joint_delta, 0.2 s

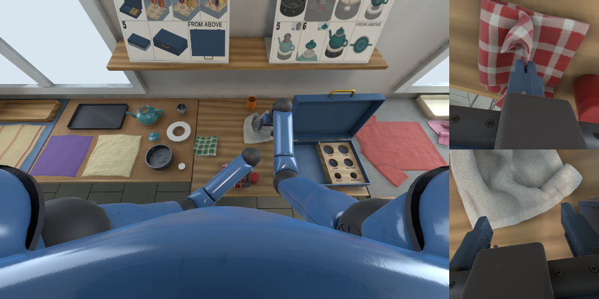R joints 3 21 83 1 -92 -3, 608 -240 110, 21 0 -98, 0 -100 0, 90. L joints -49 11 88 -10 -106 44, 366 -57 51, 4 21 -98, -5 -98 -21, 2. Torso joints 745. Base. Head 0 63. Camera 94 0 851, 45 0 -89, 0 -100 0

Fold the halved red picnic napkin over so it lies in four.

R500500501500500500500 L493521449497510509499 B500500500
